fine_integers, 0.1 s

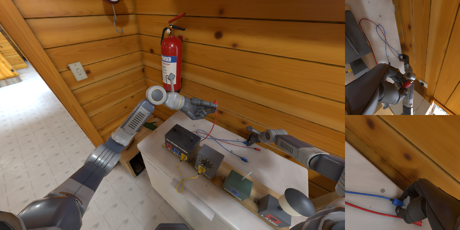R 580 -505 15, -1 15 -99, 88 -46 -8, 5, tips 16 33 124, 17 62 125, 6 45 63, -10 43 56, -22 42 50. L 499 -169 389, -20 -97 15, -40 22 89, 7, tips 14 -43 123, 23 -67 125, 6 -64 125, -10 -43 56, -22 -42 51. Base. Head 0 42. Camera 118 -2 686, 74 0 -67, 0 -100 0
57973,-50501,1530,-25751,-15458,-1002,488,1631,3331,12376,1674,6175,12511,646,4461,6253,-994,4347,5568,-2172,4228,5045,49939,-16947,38893,13505,-4617,2058,688,1443,-4334,12293,2315,-6694,12518,556,-6350,12481,-1010,-4338,5572,-2176,-4181,5093,0,0,0,-16,7325

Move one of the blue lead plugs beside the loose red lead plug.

57993,-50496,1515,-25752,-15455,-1008,789,1637,3151,12376,1661,6427,12544,643,4463,6245,-1006,4369,5552,-2129,4230,5034,49929,-16946,38904,13503,-4618,2059,0,1684,-5862,11659,2197,-5705,12234,538,-5572,12173,-1024,-4370,5547,-2136,-4179,5094,3,-4,0,0,7321
